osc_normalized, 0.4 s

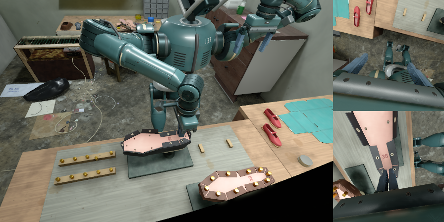R 464 -140 1062, 0 0 -100, -100 1 0, 5. L 245 186 1261, 0 0 -100, 0 -100 0, 110. Base. Camera 775 -298 1541, -65 20 -73, 22 97 7

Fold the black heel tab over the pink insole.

[-0.001, 0.299, 0.004, 0.000, 0.000, 0.000, 1.00, 0.000, 0.000, 0.000, 0.000, 0.000, 0.000, -1.00, 0.000, 0.000, 0.000]
